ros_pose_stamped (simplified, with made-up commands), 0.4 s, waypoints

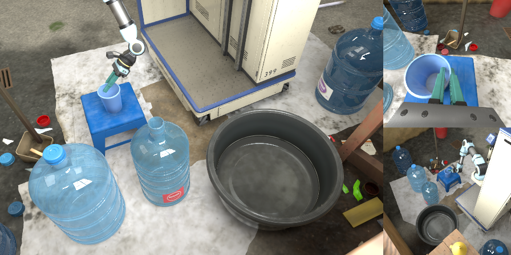R 164 -648 283, 5 -75 -66, -100 2 -9, 10. Camera 1199 -730 1241, -55 27 -79, 45 89 -1
pose: {position: {x: 0.1643, y: -0.6477, z: 0.2829}, orientation: {x: 0.626, y: -0.663, z: 0.316, w: 0.262}}
gripper: {position: 0.0098}

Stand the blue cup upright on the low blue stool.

pose: {position: {x: 0.1647, y: -0.6470, z: 0.2814}, orientation: {x: 0.627, y: -0.663, z: 0.313, w: 0.264}}
gripper: {position: 0.0335}
